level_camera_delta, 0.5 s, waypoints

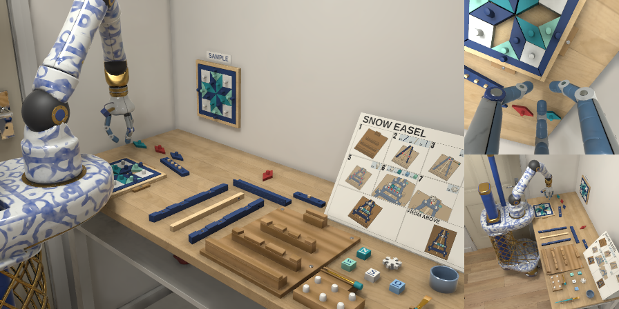R -363 607 1658, 2 100 1, -64 1 77, 32, tips 0 -24 146, 20 11 147, -21 12 146. Base. Camera 696, 0 37 93, 100 0 0

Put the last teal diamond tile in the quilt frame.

R521523646501562503501t500499500i500500500m499500500 B500500500
